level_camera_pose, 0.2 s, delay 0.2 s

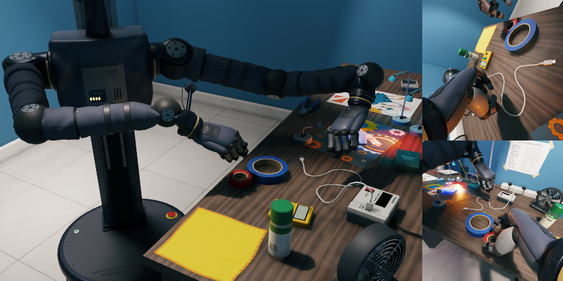R 52 573 1003, 36 86 36, 88 -19 -43, 23, tips 15 20 125, 15 73 126, 6 44 74, -10 40 66, -22 39 59. L 339 582 987, 14 96 -22, 81 1 59, 5, tips 18 -31 106, 19 -60 107, 6 -43 74, -10 -40 66, -21 -39 59. Camera 652, -1 47 88, 100 2 0
R513643501536586536588481457023t500500500i500500500m500500500r500500500l500500500 L585645497514596478581501559005t500500500i500500500m500500500r500500500l500500500

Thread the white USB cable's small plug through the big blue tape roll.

R524648510534587537590481460023 L598655497519592466588500548005t500499500i500498500m500500501r500500501
